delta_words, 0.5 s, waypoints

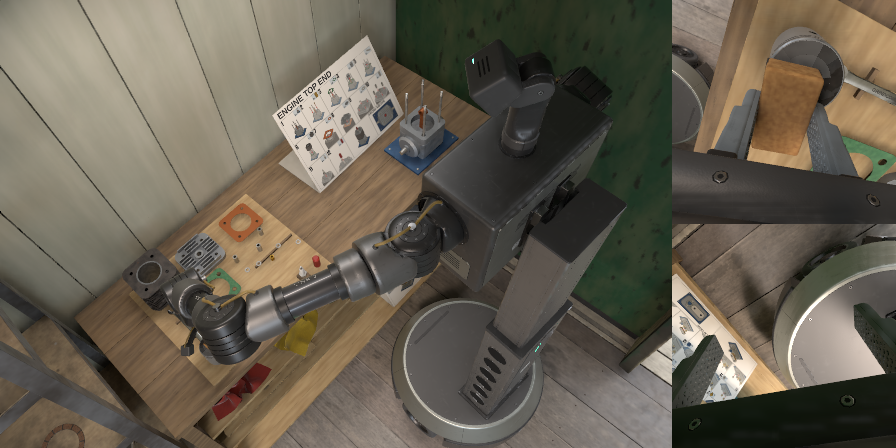R 465 1794 944, 0 100 0, 46 0 -89, 110. L -438 1383 511, 0 100 -1, -84 0 54, 39. Base. Camera 2332, -8 85 52, 100 9 0

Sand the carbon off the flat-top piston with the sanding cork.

R left 1 up 1 tipaway 0 L left 12 down 5 near 20 tipaway 0 close 10 B500500500
